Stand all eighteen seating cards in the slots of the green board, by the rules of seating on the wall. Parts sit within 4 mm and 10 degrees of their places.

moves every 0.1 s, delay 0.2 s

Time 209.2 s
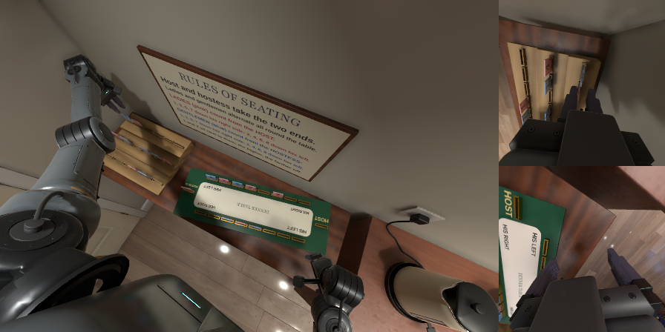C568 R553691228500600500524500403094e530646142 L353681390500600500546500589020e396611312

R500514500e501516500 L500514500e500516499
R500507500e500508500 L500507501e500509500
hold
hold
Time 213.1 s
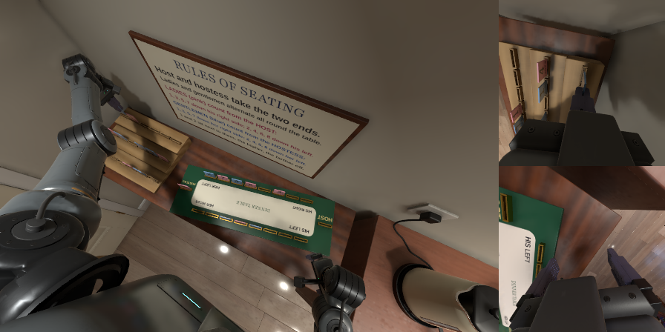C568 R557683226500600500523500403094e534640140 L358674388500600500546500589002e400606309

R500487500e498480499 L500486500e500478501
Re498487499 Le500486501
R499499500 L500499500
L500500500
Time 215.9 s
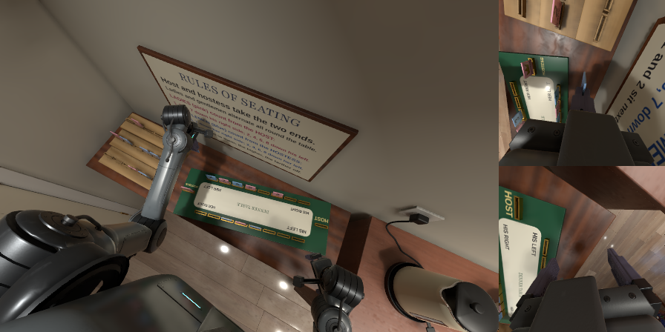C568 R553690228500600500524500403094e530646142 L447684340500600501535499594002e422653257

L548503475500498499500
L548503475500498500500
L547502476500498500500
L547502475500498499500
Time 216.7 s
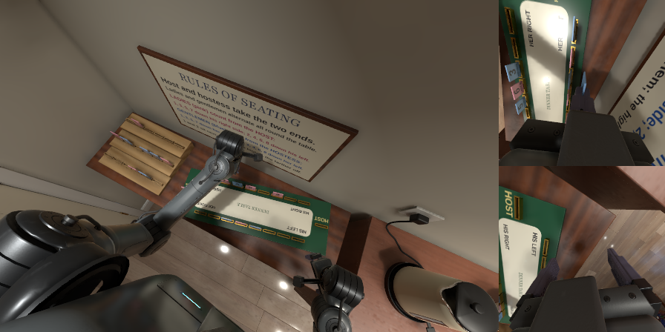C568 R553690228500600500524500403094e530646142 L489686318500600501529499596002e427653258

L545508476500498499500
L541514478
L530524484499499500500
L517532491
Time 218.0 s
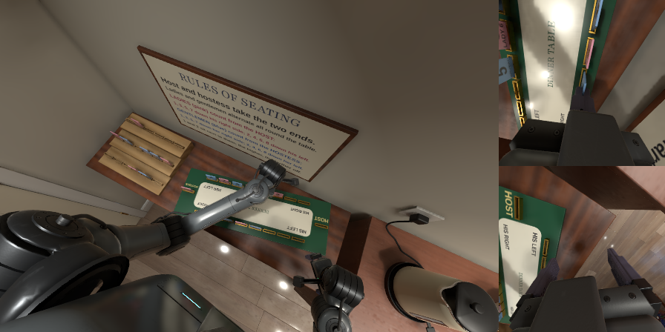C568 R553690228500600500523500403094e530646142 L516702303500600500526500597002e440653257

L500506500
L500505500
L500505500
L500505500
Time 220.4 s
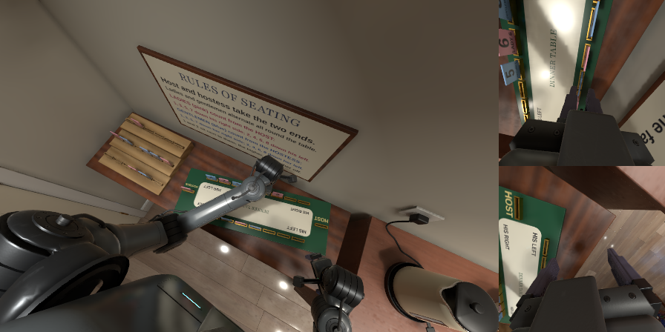C568 R553690228500600500523500403094e530646142 L510695306500600500526499596020e435653259

L449492518500502500500
L449497519
L449499520500502501500
L449500519500502501500
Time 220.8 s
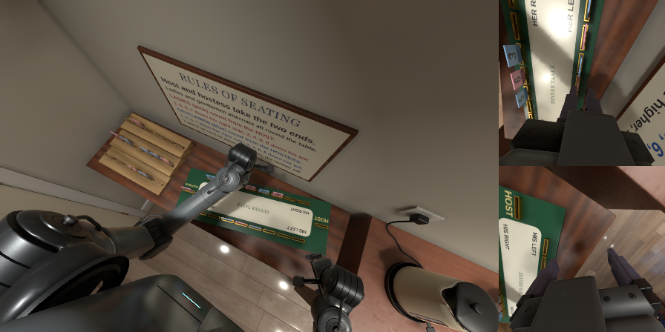C568 R553690228500600500523500403094e530646142 L488690314501600501529499596020e424654253

L449500519500502500500
L449501519500502500500
L449501519500502501500
L449501519500502501500
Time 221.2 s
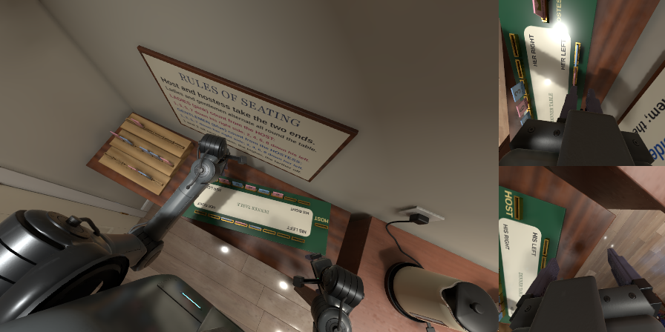C568 R553690228500600500523500403094e530646142 L465691322501600500532499595020e420654247

L449501519500502501500
L449501519500502500500
L449500519501502500500
L449500519501502501500
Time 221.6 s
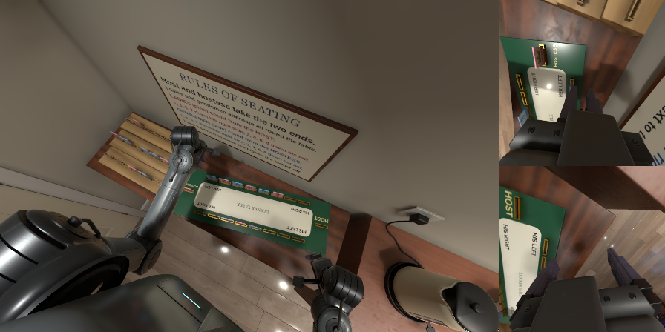C568 R553690228500600500523500403094e530646142 L442691331501600500535500594020e421654245

L449501519500502501500
L449500520500502501500
L449500520500502501500
L449500519500502500500
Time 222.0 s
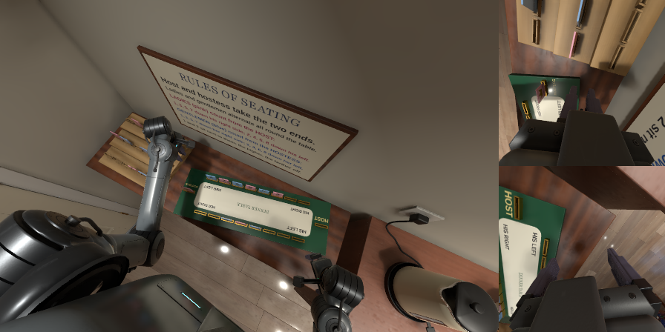C568 R553690228500600500524500403094e530646142 L419691339501600500538500592020e422654251

L449500519
L449500519501502501500
L449500519
L449501519500502501500
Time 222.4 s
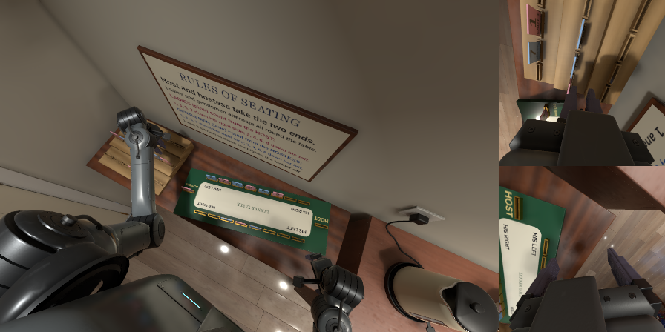C568 R553690228500600500523500403094e530646142 L397691347501600500541499591020e420652262

L449500519500502500500
L449500519500502500500
L449500519500502501500
L451500518500502501500
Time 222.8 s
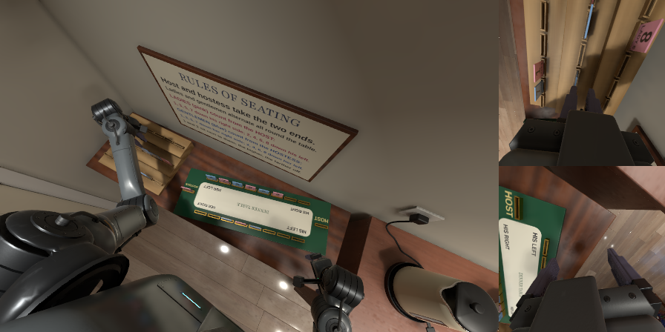C568 R553690228500600500524500403094e530646142 L374692355501600500543499590020e413647275

L456500516
L468500512501501501500
L480500508
L490501503
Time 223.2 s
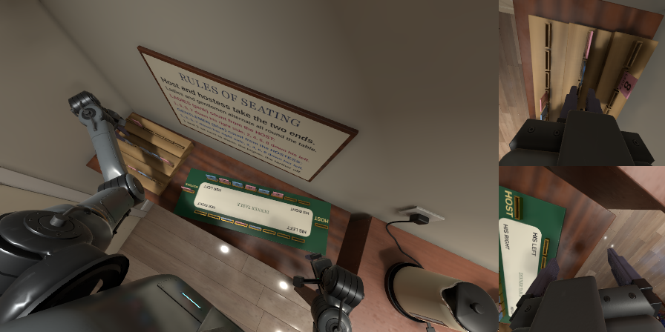C568 R553690228500600500524500403094e530646142 L355692362501600500546500589020e404639286

L497500501500500500500
hold
hold
L500510500
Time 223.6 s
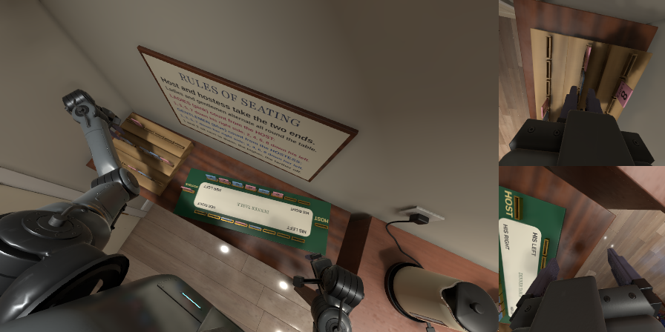C568 R553690228500600500524500403094e530646142 L353692363501600500546499589020e403638288

L500520500
L501524500
L500522500
L500516500
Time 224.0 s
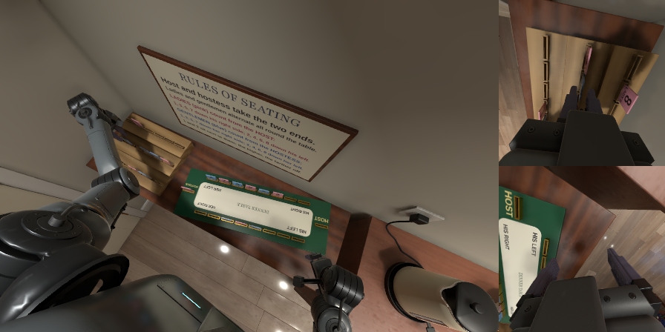C568 R553690228500600500524500403094e530646142 L353699363501600500546500589020e403638288

L499510500
hold
L500501500
L500500500500500500480
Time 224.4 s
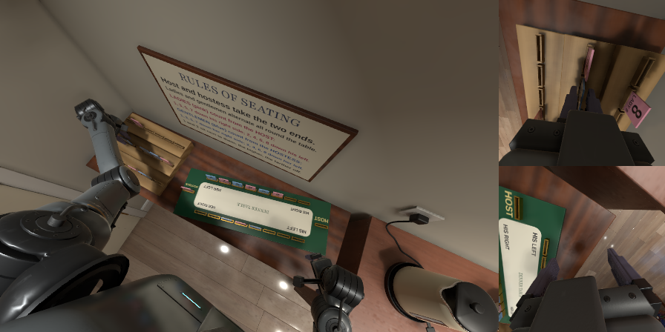C568 R553690228500600500524500403094e530646142 L353704363501600500546499589020e403637289

hold
hold
hold
hold
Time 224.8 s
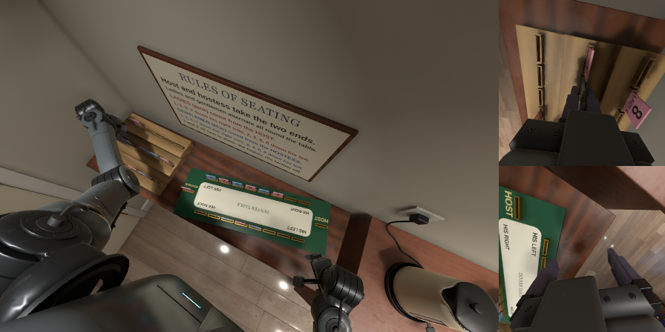C568 R553690228500600500524500403094e530646142 L353704363500600500546499589003e403637289

hold
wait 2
L500492500
L501482499
L504471497
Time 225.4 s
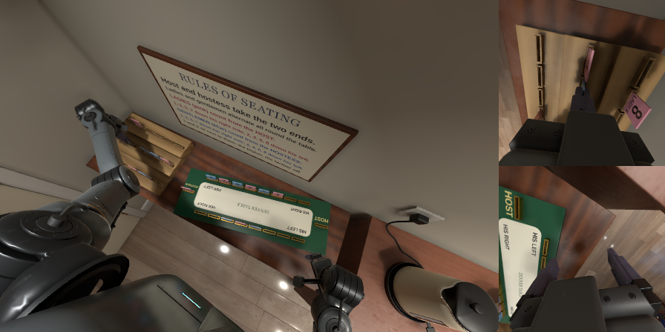C568 R553690228500600500523500403094e530646142 L353703363501600500546499589002e403637289

L510465492
L520466483
L529472475
L535482469
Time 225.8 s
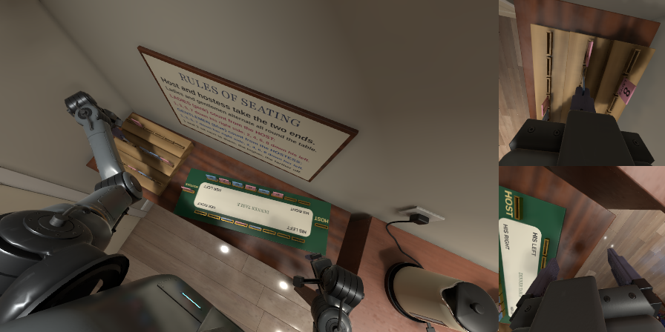C568 R553690229500600500524500403094e530646142 L357688359500600501546499589002e406642283

L537490466
L539496465
L539501465e521515462
L539504466e522512461
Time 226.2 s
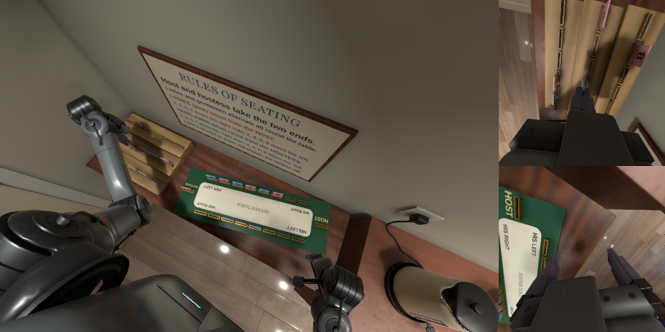C568 R553690228500600500524500403094e530646142 L373682345500600501546499589002e413650267

L539506466e520509460
L539507466
L538508466
L538508466
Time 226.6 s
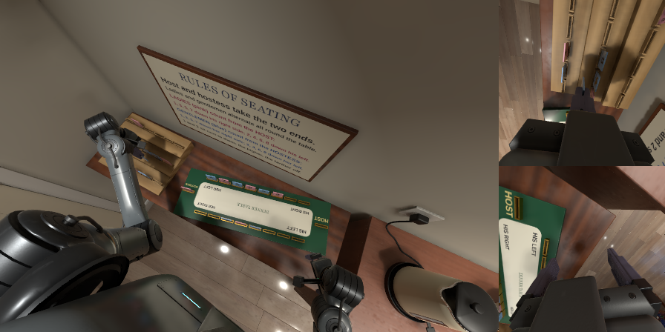C568 R553690228500600500524500403094e530646142 L390685330500600501546499589002e422654249

L538508466
L538507466
L537507467
L535507469
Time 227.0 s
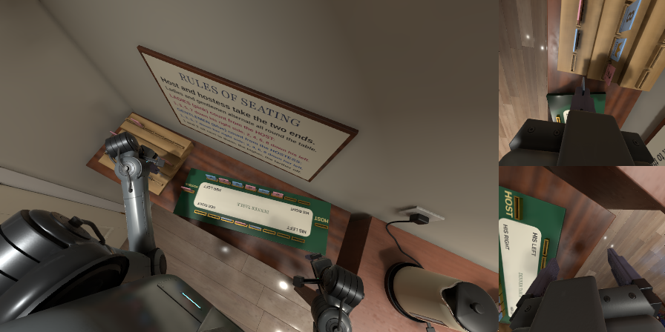C568 R553690228500600500523500403094e530646142 L407688315500600500546500589002e427653229

L531506473e492489465
L523505480
L514503487
L508501494
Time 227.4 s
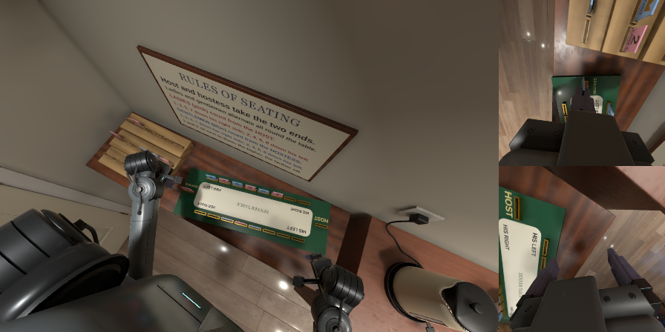C568 R553690228500600500524500403094e530646142 L420690303500600500546500589002e425648214

hold
hold
hold
hold
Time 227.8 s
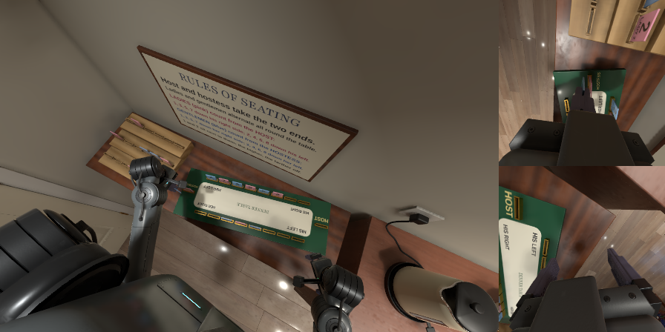C568 R553690228500600500523500403094e530646142 L423691302501600500546499589002e425648212

Le495500501
Le488499501
Le484499502
hold
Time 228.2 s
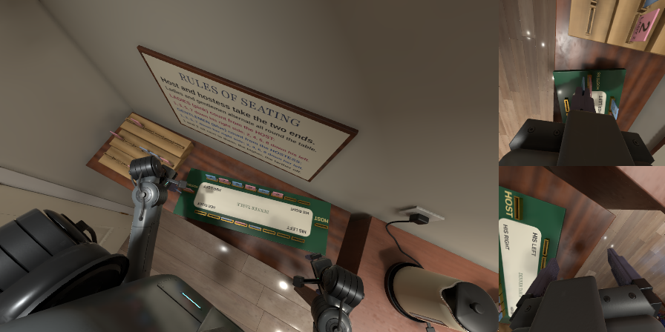C568 R553690228500600500524500403094e530646142 L423691302500600500546499589002e423647213

hold
hold
B499498498
B496490488
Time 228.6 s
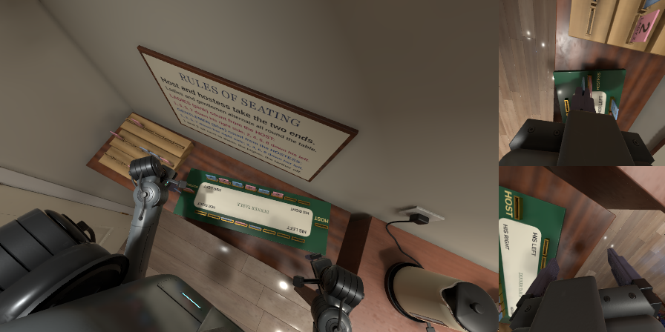C568 R553690228500600500523500403094e530646142 L423691302501600500546499589002e420647213

B490477472
B484464455
B480455444
B478452440
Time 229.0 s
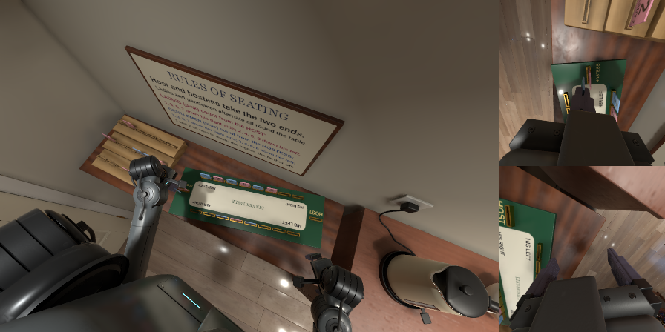C568 R560689221500600500520500402094e534645135 L432689299501600500549499587002e427646210

B479455443
B483463453
B489475469
B496490487
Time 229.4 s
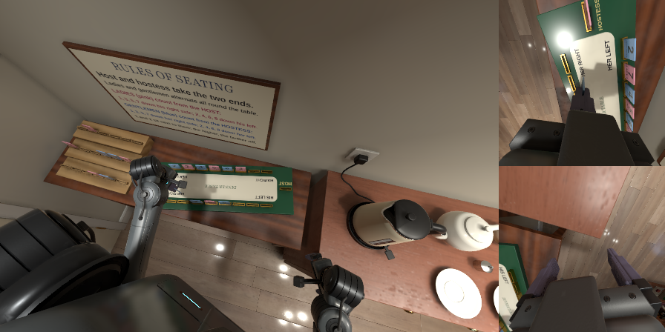C568 R560685226500600500519500402094e533641141 L432686304500600500549500587002e426643217

hold
hold
hold
hold
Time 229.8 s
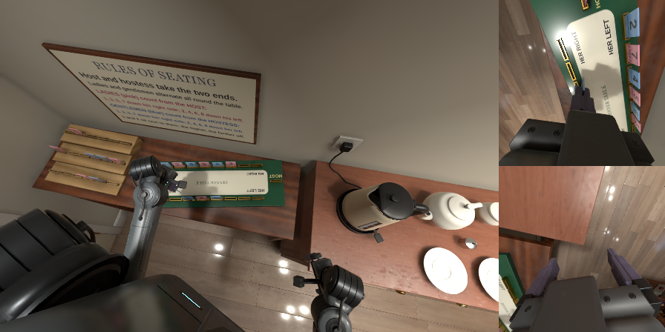C569 R555687226500600500525500403094e534643139 L424687298500600501545499590002e423644209

hold
hold
L494502498500496500500
L488504496500491500500
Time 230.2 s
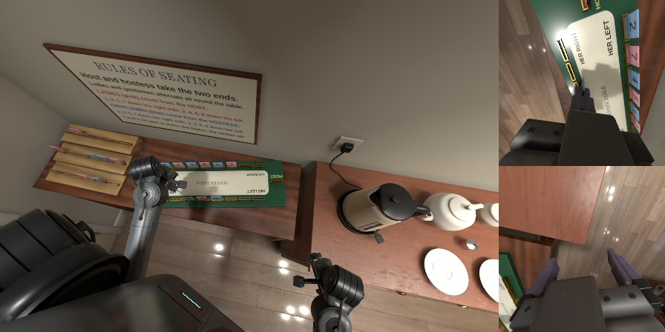C569 R556687225500600500525500403094e534643139 L424687298500600500545499589002e423644209

L484507495500489500500
L483509495500489500500
L483510494500488500500e503499497
L483510494500488501500e497499499
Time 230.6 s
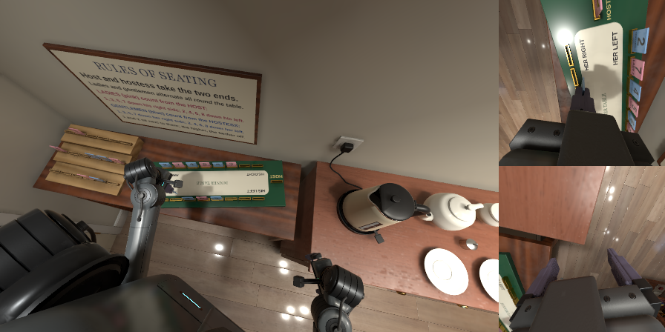C569 R556687225500600500525500403094e534643139 L418690295501600500531499595002e427643207

L483510495499489501500e497500500
L484510495499489500500e499501502
L485510495500489500500e500501503
L485510495500490501500e500501503
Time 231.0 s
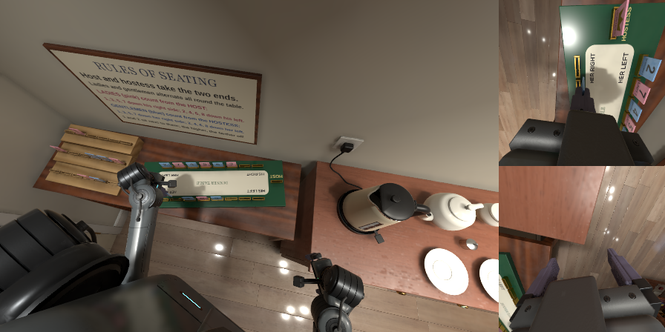C569 R556687225500600500525500403094e534643139 L411694293501600500513500599002e427644207

L486509496500490501500e500502504
L488508496500492500500e499502505
L493505498500495500500
hold
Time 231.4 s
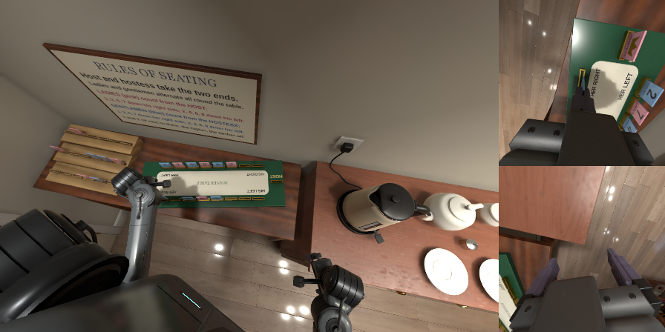C569 R556687225500600500525500403094e534643139 L405698291500600500499500600002e428644209

hold
hold
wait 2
L500499501
hold
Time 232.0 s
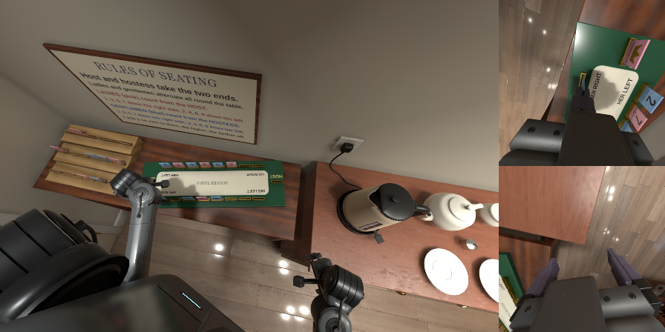C569 R556687225500600500525500403094e534643139 L405699291500600500497500600002e427644209

hold
L500500501
hold
L500500500
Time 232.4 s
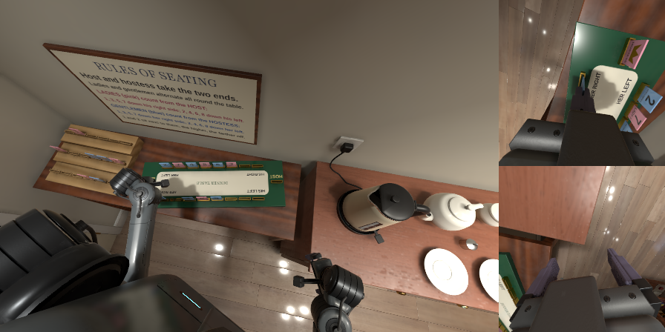C569 R556687225500600500525500403094e534643139 L404699291500600500497500600002e427644210

L500502499
L500505498
L500506499
L500505500e502501502
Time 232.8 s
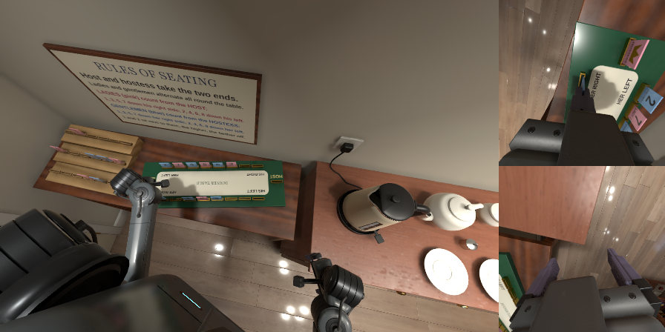C569 R556687225500600500525500403094e534643139 L404700291500600500497500600002e428645210

L500505500e500501503
L500505500e501502503
L501505500e502502503
L500505500e501501504
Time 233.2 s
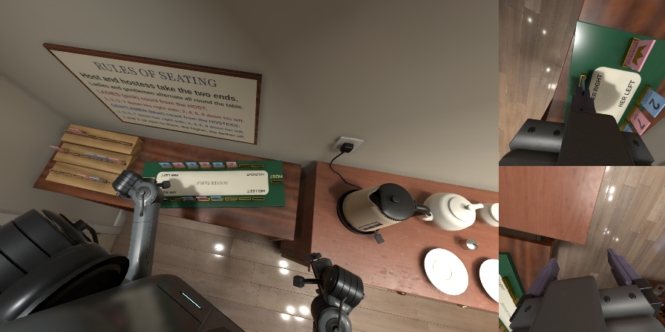C569 R556687225500600500525500403094e534643139 L404702291500600500497500600002e429645211

L500505500e503501504
L500505500e503502504
L500504500e502502503
L500502500500500500518
